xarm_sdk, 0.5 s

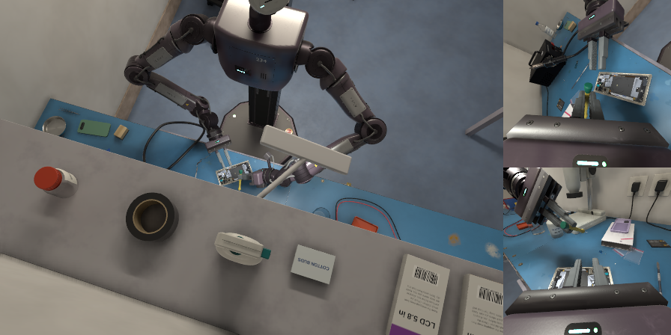R 412 -29 88, 72 62 -32, 65 -76 0, 20. L 455 56 132, 11 -83 -54, -57 40 -72, 8. Base. Camera 781 200 1459, -27 -8 -96, -30 95 0
right.set_servo_cartesian([412.2, -29.4, 88.4, 179.2, -71.2, 41.5])
right.set_gripper_position(154)
left.set_servo_cartesian([455.3, 55.9, 132.2, -127.1, -25.5, -154.5])
left.set_gripper_position(59)
base.move(0.0, 0.0, 0.0)

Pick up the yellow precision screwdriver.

right.set_servo_cartesian([412.2, -29.7, 88.3, 179.3, -71.2, 41.5])
left.set_servo_cartesian([444.9, 17.9, 137.0, -138.2, -63.9, -125.5])
left.set_gripper_position(0)
base.move(-0.1, -0.2, 0.0)
